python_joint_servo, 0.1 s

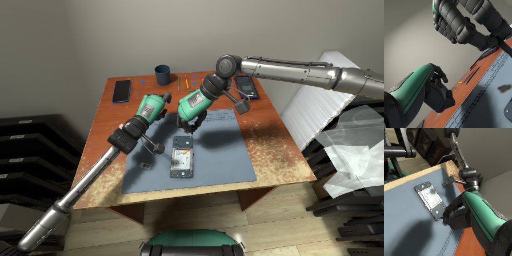R joints 93 34 -96 95 110 -57 -61, 459 -2 845, 11 -2 -99, -36 93 -6, 0, tips 13 38 125, 21 48 122, 4 54 123, -9 33 67, -19 34 62. L joints 13 29 -27 104 -3 -8 23, 582 94 825, 73 -26 -63, -52 38 -76, 10, tips 17 -29 107, 18 -65 108, 6 -43 74, -10 -40 66, -21 -40 60. Torso joints 217. Base. Head 0 44. Camera 148 0 1258, 60 0 -80, 0 -100 0
right.servo_j([1.622, 0.594, -1.683, 1.660, 1.926, -0.995, -1.065])
right.gripper.move(0.000)
right.move_thumb(0.013, 0.038, 0.125)
right.move_index(0.021, 0.048, 0.122)
right.move_middle(0.004, 0.054, 0.123)
right.move_ring(-0.009, 0.033, 0.067)
right.move_little(-0.019, 0.034, 0.062)
left.servo_j([0.230, 0.506, -0.464, 1.821, -0.059, -0.137, 0.399])
left.gripper.move(0.010)
left.move_thumb(0.017, -0.029, 0.107)
left.move_index(0.018, -0.065, 0.108)
left.move_middle(0.006, -0.043, 0.074)
left.move_ring(-0.010, -0.040, 0.066)
left.move_little(-0.021, -0.040, 0.060)
torso.move(0.217)
base.move(0.000, 0.000, 0.000)
head.move(0.003, 0.766)

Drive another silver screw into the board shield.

right.servo_j([1.648, 0.623, -1.716, 1.729, 1.834, -0.905, -0.840])
right.move_thumb(0.011, 0.046, 0.122)
right.move_index(0.020, 0.047, 0.122)
right.move_middle(0.005, 0.049, 0.120)
right.move_little(-0.018, 0.034, 0.063)
left.move_thumb(0.017, -0.028, 0.107)
left.move_ring(-0.010, -0.040, 0.065)
head.move(0.004, 0.766)
